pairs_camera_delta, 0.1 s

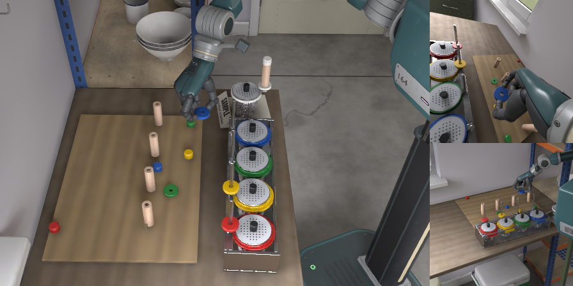R -31 -67 1258, 16 79 60, -70 52 -49, 19, tips 17 23 107, 17 69 108, 6 44 65, -10 41 59, -22 41 53. Base. Camera 1047, 1 -68 -73

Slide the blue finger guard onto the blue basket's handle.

position x=+25 y=-27 z=-1 rotation rx=+0.1 ry=-7.1 rz=-7.7 grip=-15 thumb thumb_x=-1 thumb_y=+2 thumb_z=-1 index index_x=+0 index_y=-4 index_z=-2 middle middle_x=+0 middle_y=+0 middle_z=+0 ring ring_x=+0 ring_y=+0 ring_z=+0 little little_x=+0 little_y=+0 little_z=+0 | base forward=+0 left=+0 turn_left=+0.0
